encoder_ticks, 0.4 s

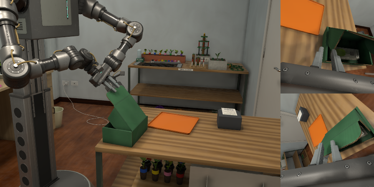R joints 33 26 -60 114 -37 -59 130, 498 -29 1010, 57 44 -69, -12 -79 -60, 20. L joints 68 16 -140 106 5 -76 138, 470 114 898, 72 -10 -69, 0 -99 14, 22. Torso joints 927. Base. Camera 1174 -1114 1350, -43 86 -28, 89 45 2
2427,2339,1370,3344,1623,1377,3523,20,2825,2229,458,3256,2110,1188,3620,22,927,0,0,2048

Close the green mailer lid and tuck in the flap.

2376,2363,1321,3350,1786,1382,3394,20,2795,2385,521,3240,2248,1411,3409,0,928,0,0,2048
